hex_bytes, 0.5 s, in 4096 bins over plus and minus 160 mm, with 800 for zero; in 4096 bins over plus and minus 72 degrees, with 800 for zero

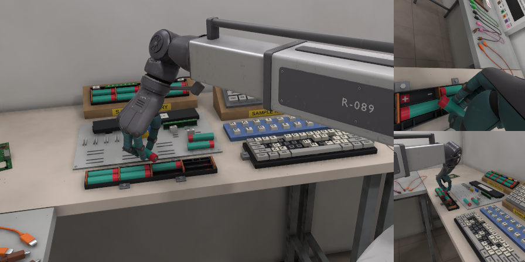R -133 451 822, -5 96 27, -62 18 -76, 13, tips 15 33 121, 24 62 123, 6 62 122, -8 28 65, -17 31 57. Base. Camera 494, -2 44 90, 100 4 0

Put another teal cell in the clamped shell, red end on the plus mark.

A637EA7D87BE7FA3BDFE5800800800800800800800800800800800800800800800800800800
